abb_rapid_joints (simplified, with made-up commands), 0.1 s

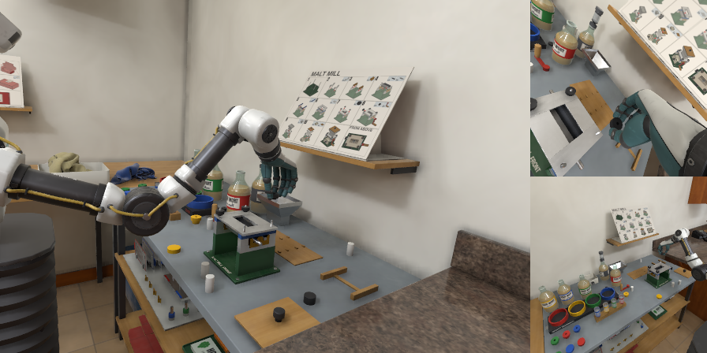R joints 71 13 74 29 -99 -20, 680 -272 233, 11 5 -99, 89 44 12, 19, tips 15 31 125, 21 64 125, 4 65 126, -13 59 122, -28 61 109. Torso joints 279. Base. Camera 151 -970 471, 57 80 -22, 82 -56 8
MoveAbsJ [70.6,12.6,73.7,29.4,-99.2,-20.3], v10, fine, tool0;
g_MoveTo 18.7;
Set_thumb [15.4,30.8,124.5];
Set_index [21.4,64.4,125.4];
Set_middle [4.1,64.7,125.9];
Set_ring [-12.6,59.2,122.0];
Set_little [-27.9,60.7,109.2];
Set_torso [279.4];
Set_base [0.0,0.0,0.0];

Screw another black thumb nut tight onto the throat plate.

MoveAbsJ [68.7,12.6,73.2,29.7,-97.8,-21.2], v80, fine, tool0;
g_MoveTo 3.8;
Set_thumb [15.6,45.0,120.5];
Set_index [20.8,57.2,123.5];
Set_middle [4.5,58.4,123.8];
Set_base [-0.2,0.0,0.0];
